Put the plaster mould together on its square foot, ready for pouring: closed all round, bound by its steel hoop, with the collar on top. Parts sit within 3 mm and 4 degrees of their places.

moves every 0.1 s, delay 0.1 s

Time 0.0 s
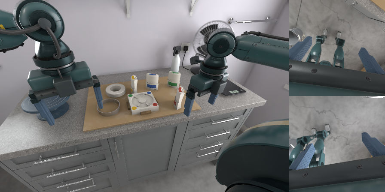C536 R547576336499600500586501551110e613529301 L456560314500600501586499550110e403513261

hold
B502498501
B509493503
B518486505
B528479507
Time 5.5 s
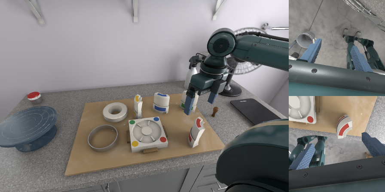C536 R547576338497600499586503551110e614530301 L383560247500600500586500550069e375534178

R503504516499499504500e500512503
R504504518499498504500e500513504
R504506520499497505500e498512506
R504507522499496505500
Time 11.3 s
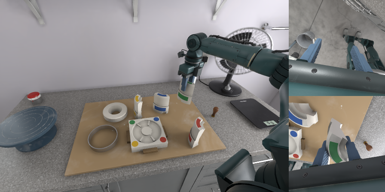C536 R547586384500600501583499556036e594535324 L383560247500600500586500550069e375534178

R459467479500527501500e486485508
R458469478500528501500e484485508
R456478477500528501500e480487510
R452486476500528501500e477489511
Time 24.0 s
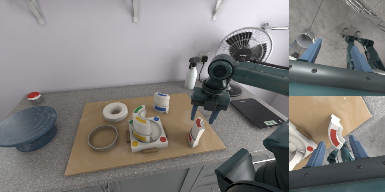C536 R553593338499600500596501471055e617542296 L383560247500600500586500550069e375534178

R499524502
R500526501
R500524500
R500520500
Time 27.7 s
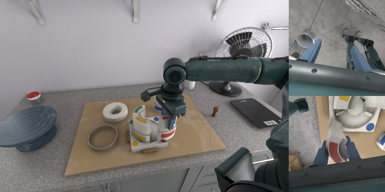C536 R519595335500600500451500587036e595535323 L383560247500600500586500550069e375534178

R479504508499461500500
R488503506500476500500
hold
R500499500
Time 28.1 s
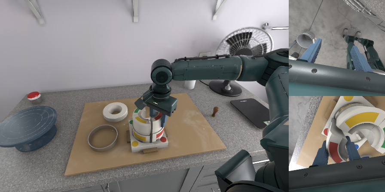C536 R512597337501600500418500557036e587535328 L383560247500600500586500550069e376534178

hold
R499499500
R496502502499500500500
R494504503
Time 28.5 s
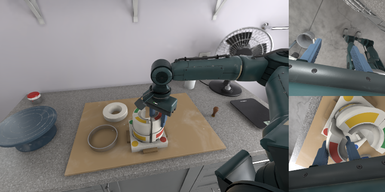C536 R512597337500600500418500557036e587535328 L383560247500600500586500550069e375534178

R495506503
R496506502
R498506501
R500506501
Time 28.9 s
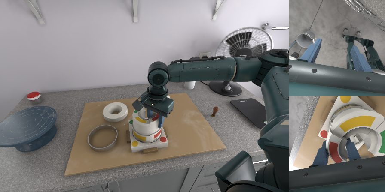C536 R510599338500600499418501557036e584536330 L383560247500600500586500550069e375534178

hold
R500501500
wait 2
R500501500500500500511
hold
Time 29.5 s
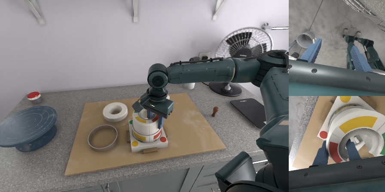C536 R510601339500600499418501557036e584536330 L383560247500600500586500550069e375534178

hold
hold
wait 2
R500487500
R500474500500502501500e501489498
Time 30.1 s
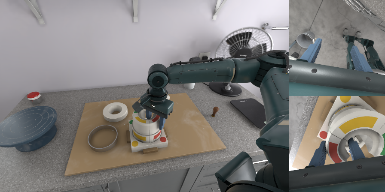C536 R510601339500600499418501557047e584536330 L383560247500600500586500550069e375534178

R501465504500508501500e503485497
R502465510500517500503
R506477525500527500500
R510492539499533500504
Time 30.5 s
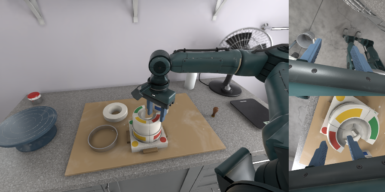C536 R510589341499600500426500567047e585532329 L383560247500600500586500550069e375534178

R513502548499536500500
R513505550500537500500
R513508549500537499500
R513509549500537499504e490500505
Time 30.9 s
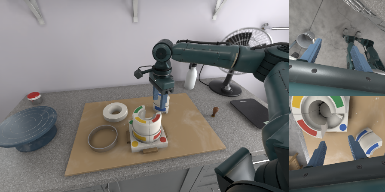C536 R514588359499600499467501594051e584532329 L383560247500600500586500550069e375534178

R513510548501536499500e486500507
R512510545501534500500e484501508
R509509537501528500500
R507506527501520500500
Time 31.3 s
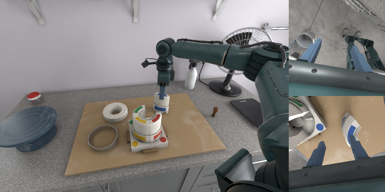C536 R519591378499600498517502598055e579533332 L383560247500600500586500550069e375534178

R503503514501510500500
hold
hold
R500500499500500500500
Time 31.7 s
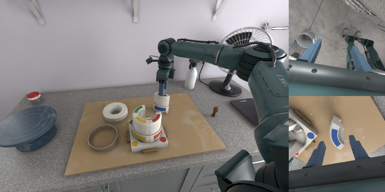C536 R521593386499600499536501593055e576533334 L383560247500600500586500550069e375534178

R500502500
R499510501
R498519501501500499500
R499525501
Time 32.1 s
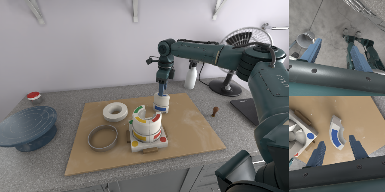C536 R521594386499600499536501593055e575534334 L383560247500600500586500550069e375534178

R500526500
R501524500
R500520500
R499511501
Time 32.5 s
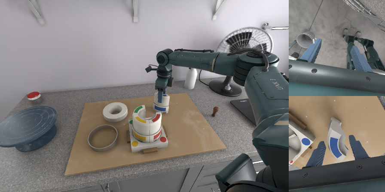C536 R521605386500600500536500593055e575538334 L383560247500600500586500550069e375534178

R500504500
hold
R500500500500499500460
R500500500500499500460
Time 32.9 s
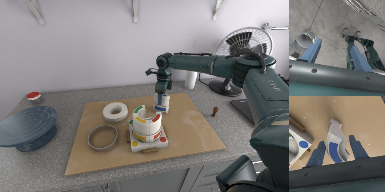C536 R521608386500600500536500593055e574539334 L383560247500600500586500550069e375534178

R500500500500500500460
R500500500500501500460
R500500500500500500464
hold
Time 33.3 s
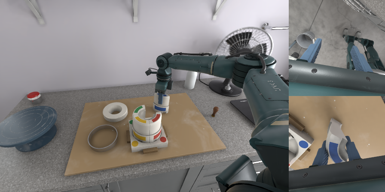C536 R521608386500600500535500594036e574539334 L383560247500600500586500550069e375534178

hold
hold
R500490500500493500500
R499481500500485500500e501490499
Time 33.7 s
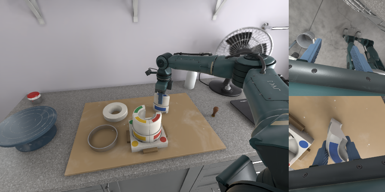C536 R521608386500600500535501594036e574539334 L383560247500600500586500550069e375534178

R498476499501473500500e502489499
R498478497500462500500e503491498
R498482494500457500500e504494498
R497485492500456500500e503495499
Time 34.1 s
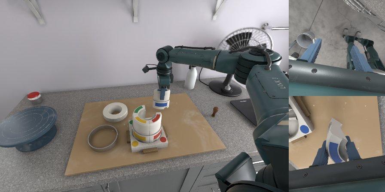C536 R520599385500600500492500600036e575536334 L383560247500600500586500550069e375534178

R495489488500455500500e506497497
R493493485500456500500e505499498
R492496481500455500500e505498498
R492498480500456500500
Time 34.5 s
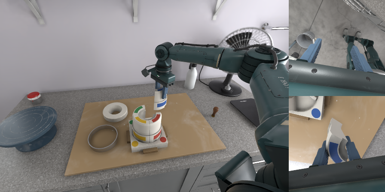C536 R518595380499600500434499575036e577535333 L383560247500600500586500550069e375534178

R492499479499456500500
R491500479499456500500
R491499479500455500500
R491499479500456500500e504499498
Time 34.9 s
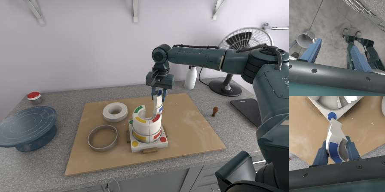C536 R514595371499600500402499521036e579535332 L383560247500600500586500550069e375534178

R491499478500456500500e502498499
R491499479500456500500e502499499
R492500481500455500500e502500499
R493501483500457500500
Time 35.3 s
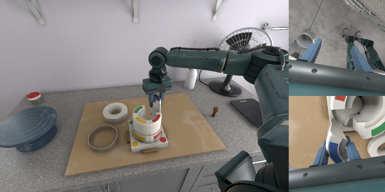C536 R511595362499600500409500459036e580535332 L383560247500600500586500550069e375534178

R493503484500461500500
R493505486500468500500
R495504491500481500500
R498501497500493500500
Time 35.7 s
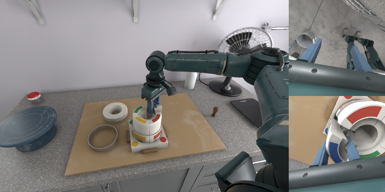C536 R508597356499600500441500419036e580536332 L383560247500600500586500550069e375534178

hold
hold
R498501496
R497504492500500500500
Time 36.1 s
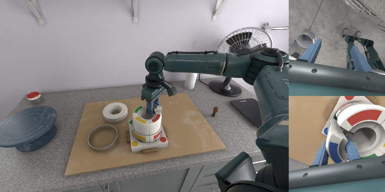C536 R508597356499600500443500418036e580536332 L383560247500600500586500550069e375534178

R497506492
R498507495
R499507497
R500507498e500499500
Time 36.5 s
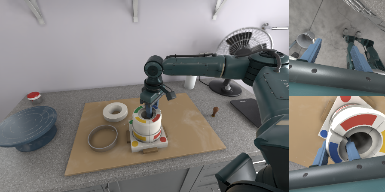C536 R507600353499600500443500418036e580537332 L383560247500600500586500550069e375534178

hold
hold
hold
R500501500500500500511
hold
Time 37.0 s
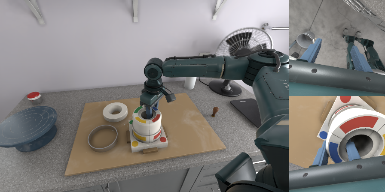C536 R507601353499600500443500418036e580537332 L383560247500600500586500550069e375534178

hold
hold
hold
hold
R500487500499500500500 L508506509500502500500
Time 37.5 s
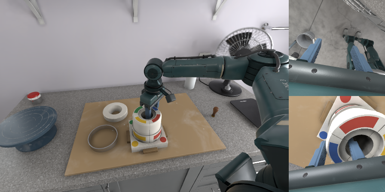C536 R507601353499600500443500418047e580537332 L383560247500600500586500550069e375534178

R499473500498501500503 L517513518501505500500
R493462501497506501500 L526520527502508500500
R484463501496513500503 L530523532503509499500
R467475503496519500500e469487511 L532526535503509499500e494493531
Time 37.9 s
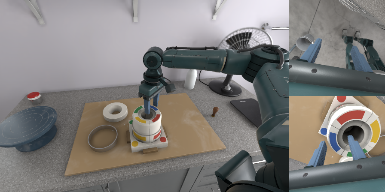C536 R505590353498600497438497421053e579534332 L390566255500600502590499543069e374533183

R453492505496523499504e455490514 L532527536503509500500
R446501506496525499500 L533526536503510500500
R446504506496525499504 L533525535503510500500
R447508506497526498500 L533525535503510500500
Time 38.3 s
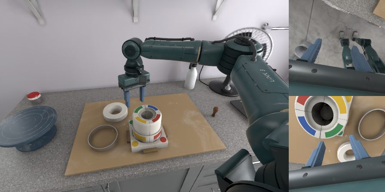C536 R487586355498600491416494446061e563530337 L404576270501600505595498530069e372531197

R449515505496527498504 L533526536503510500500
R457527504496527498500 L533526536503509500500e505503547
R465538504496527498503 L533526536503509500500e508504547
R473546503497526497500 L533525536504510500500e512506547
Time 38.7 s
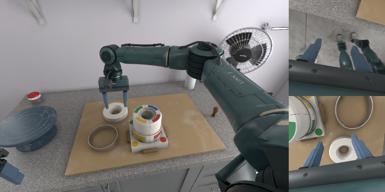C536 R467594356498599486402495482068e541534339 L418587284501600508599497517069e372532217

R478547503497524497500 L533525536504510500500
R483539502498519498500 L533525535504510500500
R488528501498514498500e482514495 L533526535503509501500
R494514501e489506497 L532525536503509501500
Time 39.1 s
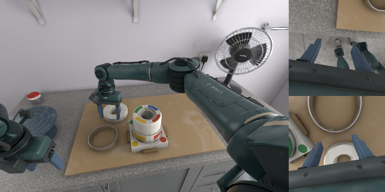C536 R458612357497598482401499513068e529544337 L431598299502599513600497503069e378536236

R497505500500502500503e496502499 L533525536503510501500
Re501499500 L532525535503510501500
L531524534503509501500
R501499501 L524519528503507501500
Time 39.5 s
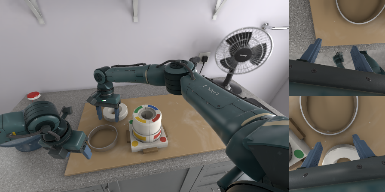C536 R457614357497598481401500517071e526545336 L445608314503599515599499489069e388541253

L518514520503505500500
L509507510502503500500
L502502503
hold
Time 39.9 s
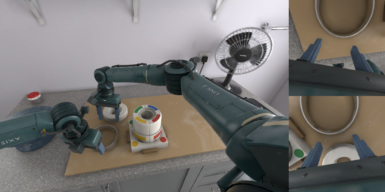C536 R457614357497598481401500517071e526545336 L451613321503598518598500483069e395545261

hold
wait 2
R499509498 L501509502
R499518496 L501517505
R499522496 L502522505
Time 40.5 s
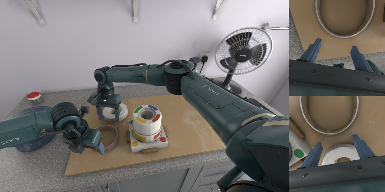C536 R457615357497598482401500517071e526545336 L451614321503598518598500482069e396546261

R499519496 L501519505
R499511494 L501511506
R499504492 L502504508
R499500492 L502500509
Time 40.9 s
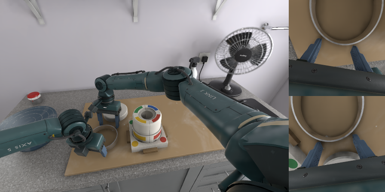C536 R457623355497598481401500517071e525549335 L452622323503598518598500482069e398550262

R498500492 L502500508
R499500495 L501500505
hold
R498500495
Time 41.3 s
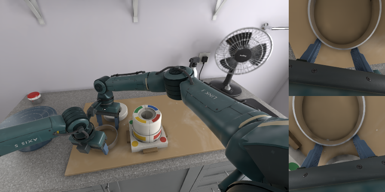C536 R456623353497598483401500517072e526549336 L452622325503598517598500482069e400550264

hold
R498498495 L501497505
R499487495 L502486505
R501473495e506483503 L504471506502499500500
R502460494498500501500 L505458506
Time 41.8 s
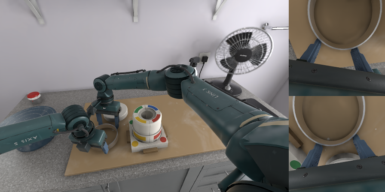C536 R457619353497598483401500517072e527548336 L453619325503599516598500482069e400550264

R503454493 L506452506
R503450493 L506448507
R503451493497500500497 L506448507
R505451493e508475500 L508448507
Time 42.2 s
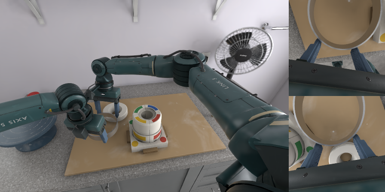C536 R459600354497599484401499517072e531539337 L455600326502599516598500482069e400541265

R509455494497501501500 L512452507503500499500
R523466495497505501500 L522464509503504499500
R537481496497508501500 L533478511503508499500
R545493497497510501500 L540490513503510499500
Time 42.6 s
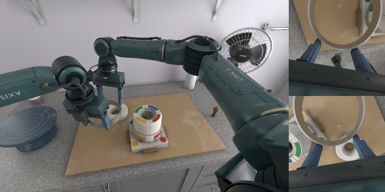C536 R467585355496599484402499522071e538530338 L461585327503599516598500478069e403532267

R547499497497511501500e551498498 L543495513503510499500
R547501496497511500500 L543498513503510499500
R547501496497510500500 L544499513503510499500
R546502496497510501500 L545499513503510498500
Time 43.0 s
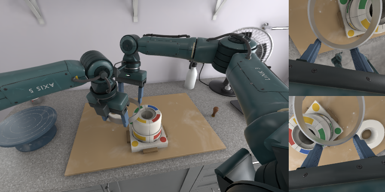C536 R487584356494599485407499536071e559529338 L477584330505599515593500464070e415531273

R545502495497510501500 L544499513503510498500
R537501494497509501500 L538499511503509498500
R528501494497507501500e527501489 L530499510503507498500
R514500494497504501500 L519499508
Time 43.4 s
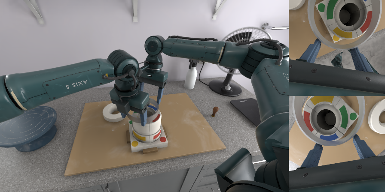C536 R505585358491599486412499548071e576531333 L492584332507599513588500452070e428532278

R502500493 L510498507
hold
hold
R495501493 L504499505
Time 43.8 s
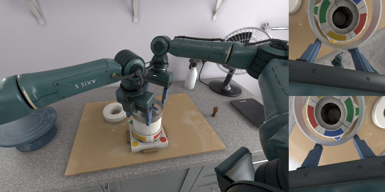C536 R509585358491599486413500550071e581531331 L495585333508599513587500450070e432533279

R495506493 L504503505503500499500
R495511493496500502500 L504507504502500499500
R496513493 L504510504
R496512494 L504510504
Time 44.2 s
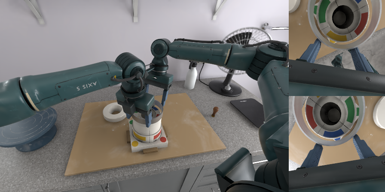C536 R509588358491598485413500550071e581532331 L495587333507599512587500450070e432533280

R496513494 L503511504
R496514494 L503512504
R496515494 L503514504
R496515494 L503514504
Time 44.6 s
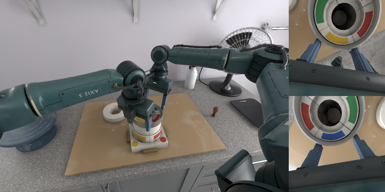C536 R509593358491598485413500550071e581534331 L495592333507599513587500450070e432536280

R496516494 L503514504
R496516494 L503514504
R496515494 L503513504
R496513494 L503511504
